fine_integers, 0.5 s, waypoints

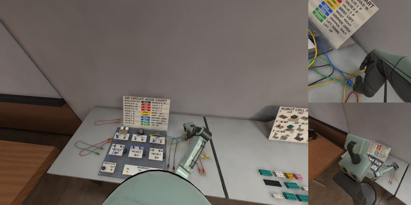R 591 -245 75, 6 -4 -100, 98 20 5, 11, tips 22 35 128, 23 78 130, 8 53 89, -13 48 79. Base. Head 3 44. Camera 112 4 889, 72 4 -70, 5 -100 0
59052,-24465,7463,19416,23802,97,1126,2211,3473,12847,2330,7767,13042,831,5252,8932,-1333,4837,7931,0,0,0,527,7694

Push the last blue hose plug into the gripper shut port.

58248,-25156,3518,19349,23087,-643,1118,2284,3427,12844,2338,7841,13025,830,5281,8890,-1331,4828,7895,-1,-1,0,531,7701
